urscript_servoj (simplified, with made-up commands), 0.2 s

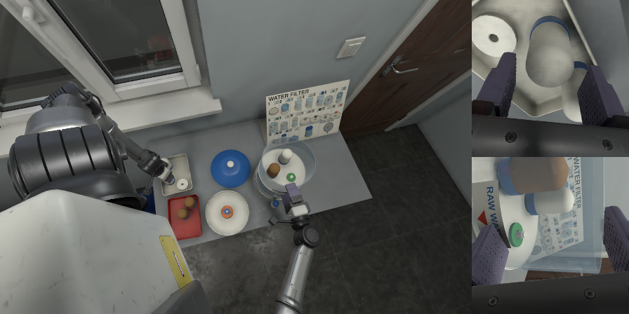R joints 12 3 -36 64 104 -42 -16, 444 85 1033, 27 95 -17, 5 17 98, 94. L joints -24 60 -57 87 12 -25 96, 24 452 877, 0 0 -100, -55 84 0, 62. Torso joints 697. Base. Head 60 69. Camera 188 48 1820, 18 31 -93, 87 -50 0
right: servoj([0.2023, 0.0453, -0.6215, 1.1123, 1.8222, -0.7304, -0.2753])
right: rq_move(0)
left: servoj([-0.4249, 1.0529, -0.9938, 1.5250, 0.2164, -0.4332, 1.6809])
left: rq_move(87)
set_torso([0.697])
set_base([0.000, 0.000, 0.0000])
set_head([1.0510, 1.2009])

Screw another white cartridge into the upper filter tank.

right: servoj([0.2004, 0.0503, -0.6285, 1.1122, 1.8083, -0.7189, -0.2688])
left: servoj([-0.3945, 1.0112, -1.0132, 1.4527, 0.2361, -0.4070, 1.6493])
left: rq_move(160)
set_head([1.0491, 1.2004])
